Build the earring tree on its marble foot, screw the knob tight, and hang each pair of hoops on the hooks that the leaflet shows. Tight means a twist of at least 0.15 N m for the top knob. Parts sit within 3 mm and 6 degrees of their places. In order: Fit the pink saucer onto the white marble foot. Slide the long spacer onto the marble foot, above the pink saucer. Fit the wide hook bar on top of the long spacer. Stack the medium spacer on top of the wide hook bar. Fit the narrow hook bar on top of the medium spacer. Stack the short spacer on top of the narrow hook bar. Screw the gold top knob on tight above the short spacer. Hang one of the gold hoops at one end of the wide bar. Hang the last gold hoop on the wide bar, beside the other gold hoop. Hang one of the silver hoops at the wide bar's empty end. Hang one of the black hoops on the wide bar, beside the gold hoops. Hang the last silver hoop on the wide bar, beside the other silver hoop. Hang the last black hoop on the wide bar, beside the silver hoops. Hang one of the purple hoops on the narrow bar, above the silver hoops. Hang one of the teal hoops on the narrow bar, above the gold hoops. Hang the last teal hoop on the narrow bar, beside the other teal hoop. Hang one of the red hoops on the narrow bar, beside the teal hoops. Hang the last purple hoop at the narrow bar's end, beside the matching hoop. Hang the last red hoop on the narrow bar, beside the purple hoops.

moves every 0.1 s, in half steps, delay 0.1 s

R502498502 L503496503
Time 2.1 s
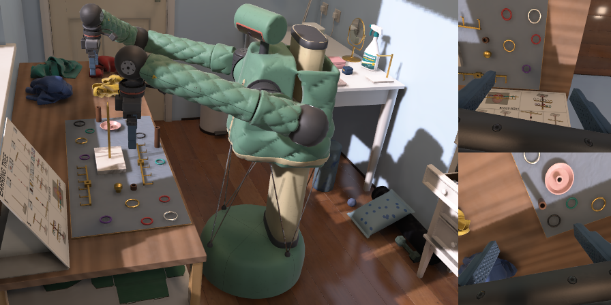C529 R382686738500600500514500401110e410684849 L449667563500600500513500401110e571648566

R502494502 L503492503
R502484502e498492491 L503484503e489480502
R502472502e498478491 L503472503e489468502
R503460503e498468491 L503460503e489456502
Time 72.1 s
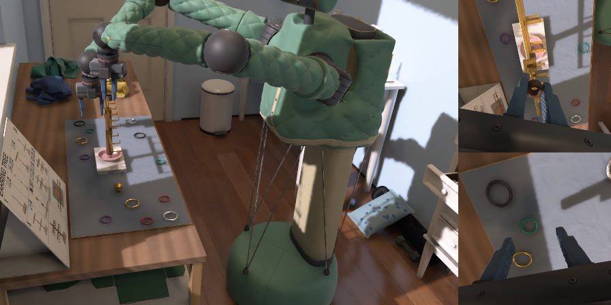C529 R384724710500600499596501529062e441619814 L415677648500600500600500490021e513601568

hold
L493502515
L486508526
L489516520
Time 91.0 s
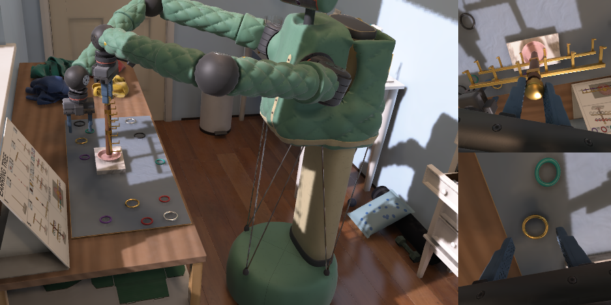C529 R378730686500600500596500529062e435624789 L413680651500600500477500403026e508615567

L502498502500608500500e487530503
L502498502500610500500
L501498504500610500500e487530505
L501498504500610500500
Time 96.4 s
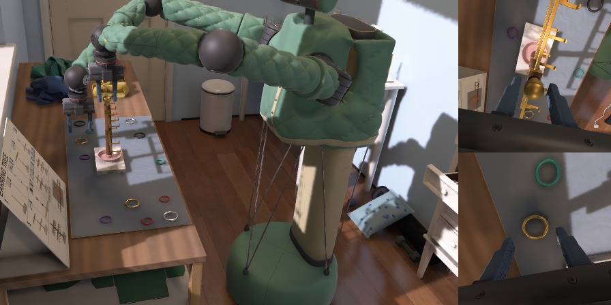C529 R378730686500600500596500529062e435624789 L413680651500600500593500537038e509601572

L502498500
L502498500500500500492
hold
L504496501500500502492
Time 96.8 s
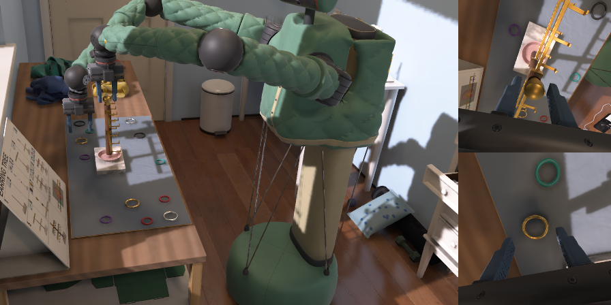C529 R378730686500600500596500529062e435624789 L413681651500600500591500542034e509601572

L504496501500500502492
hold
L502496500500500500492
hold
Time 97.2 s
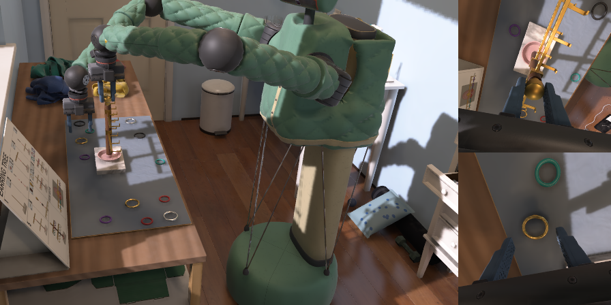C529 R378730686500600500596500529062e435624789 L413681651500600500591501542027e509601572

L504496501500500500492
hold
hold
hold
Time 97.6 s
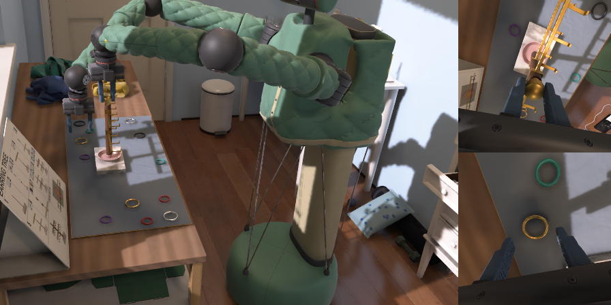C529 R378730686500600500596500529062e435624789 L413681651500600500591500542026e509601572

L502496500500546500500e487520503
L502496500500590500500
L502496498500606500500e482542496
L504496499500608500500
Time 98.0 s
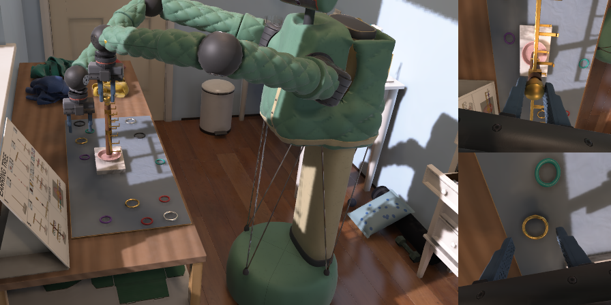C529 R378730686500600500596500529062e435624789 L413681651500600500600500501026e509603571

L502496500500610500500e484540496
L502496500500606500500
L502496500500608500500e484540498
L502496500500610500500e485534501
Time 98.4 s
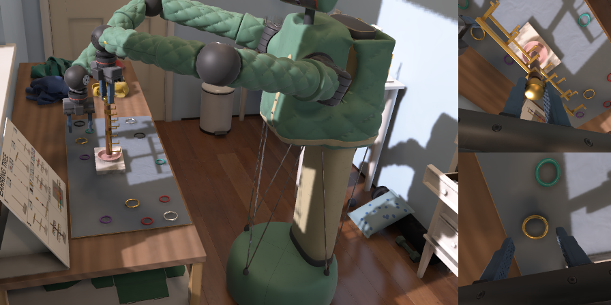C529 R378730686500600500596500529062e435624789 L413681651500600500577500436026e508609569

L502496500500610500500
L502496502500608500500e485536501
L502496502500608500500
L502496502500608500500e485530505
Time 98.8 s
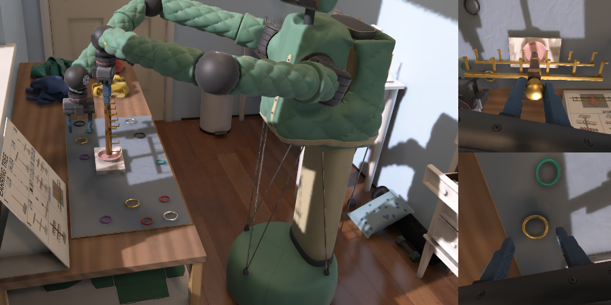C529 R378730686500600500596500529062e435624789 L413681651500600500497500400026e508614567

L502496502500608500500
L502496502500610500500e485532505
L503496503500610500500
L503496503500610500500e487528505
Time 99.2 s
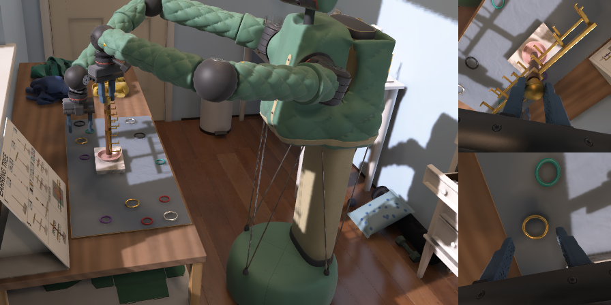C529 R378730686500600500596500529062e435624789 L413681651500600500426500433026e507619566

L503498503500608500500
L503498505500610500500e487530505
L503498505500610500500e486526507
L503498505500610500500
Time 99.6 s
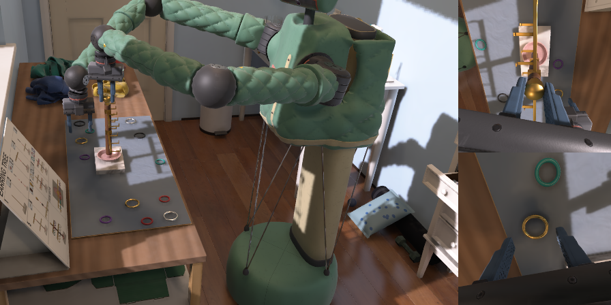C529 R378730686500600500596500529062e435624789 L413681651500600500400500507026e506623565

L503498503500608500500e488524506
L503498503500610500500
L503498503500608500500e486526507
L503498503500608498500
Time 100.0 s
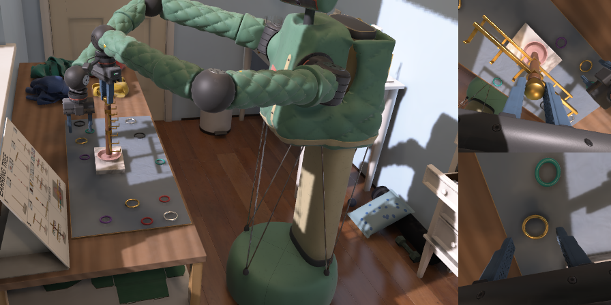C529 R378730686500600500596500529062e435624789 L413681651499600499429500570026e506626565

L503498503500608498500e488522508
L503498503500610500500
L503498503500610500500e488524508
L504498501500602500512
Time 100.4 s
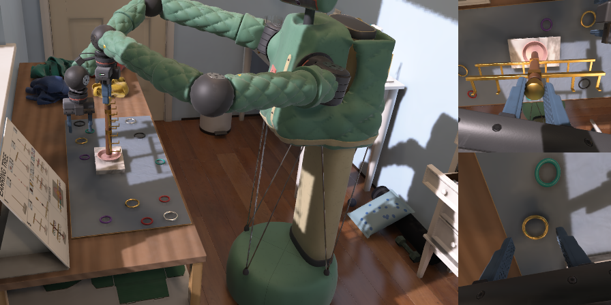C529 R378730686500600500596500529062e435624789 L413681651499600500511501599026e505629565

L504498501500564500500
hold
L504498501502504498500
hold
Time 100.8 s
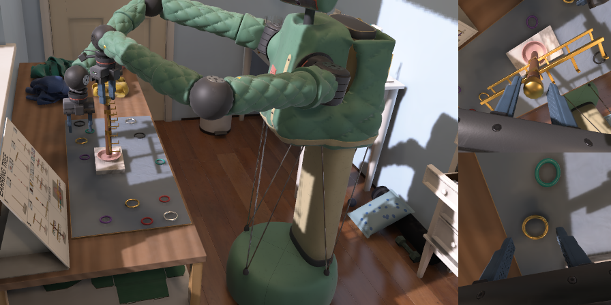C529 R378730686500600500596500529062e435624789 L413681651499600500548501588038e505631564

L502498500500500500500
L502496500
hold
hold
hold
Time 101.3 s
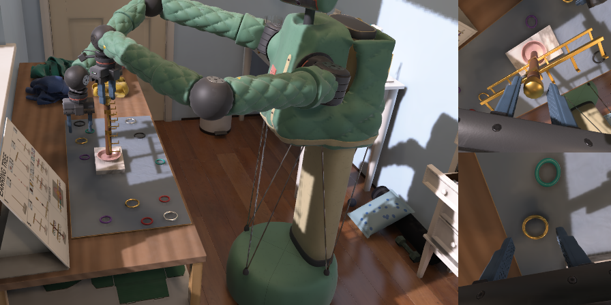C529 R378730686500600500596500529062e435624789 L413681651500600500548500588038e505632564

hold
L502498500500456500500e492500508
L502498500500410500500
L502496500500392500500e491494510
L502496500500392500500
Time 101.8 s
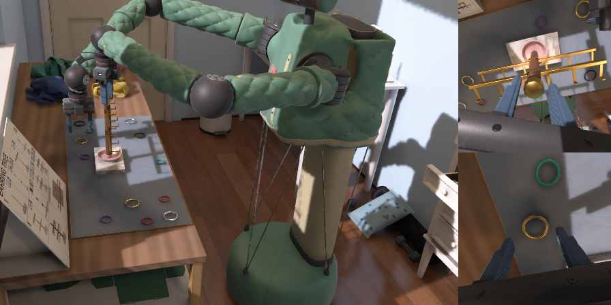C529 R378730686500600500596500529062e435624789 L413681651500600500509500600038e505630564

L502496500500390500500e494492509
L504496501500390500500
L504496501500392500500e491494510
L502498500500390500500
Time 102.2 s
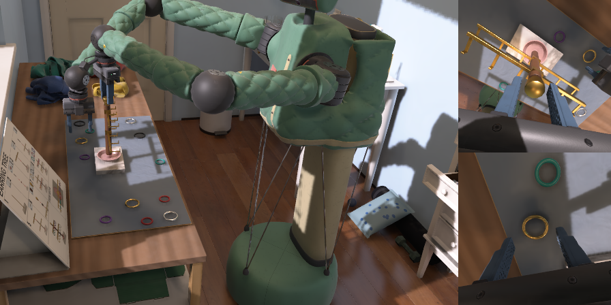C529 R378730686500600500596500529062e435624789 L413681651500600500434500575038e506627565

L502496500500390500500e494492509
L502496500500390500500
L502496500500392500500e491490512
L502498500500390500500
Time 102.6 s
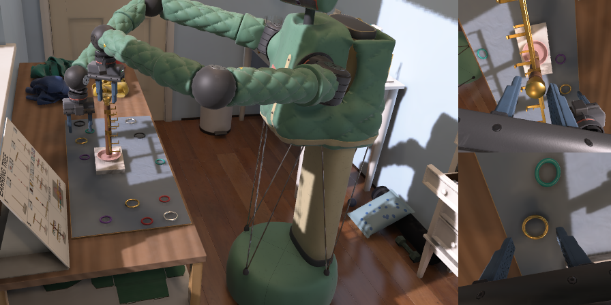C529 R378730686500600500596500529062e435624789 L413681651500600500400500504038e506624565

L502496500500392500500e491492512
L504498501500390500500
L502496500500390500500e493490511
L502496500500394500500
